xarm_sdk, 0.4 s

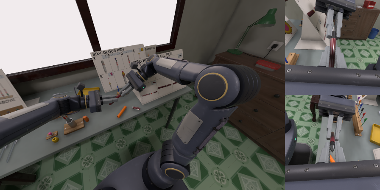R 415 -123 173, 6 82 -57, 97 7 21, 11. L 418 -76 151, -8 -96 -26, -100 8 0, 12. Base. Camera 43 -39 527, 62 -34 -71, -48 -88 0
right.set_servo_cartesian([414.8, -122.8, 173.2, 159.7, -52.4, 110.5])
right.set_gripper_position(84)
left.set_servo_cartesian([417.9, -76.1, 151.1, -179.6, -75.1, -95.0])
left.set_gripper_position(95)
base.move(0.0, 0.0, 0.0)

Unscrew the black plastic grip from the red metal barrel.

right.set_servo_cartesian([414.1, -122.2, 174.5, 126.1, -16.2, 164.5])
right.set_gripper_position(0)
left.set_servo_cartesian([419.5, -76.3, 149.8, -180.1, -74.7, -94.0])
left.set_gripper_position(1)
base.move(0.0, 0.2, 0.0)
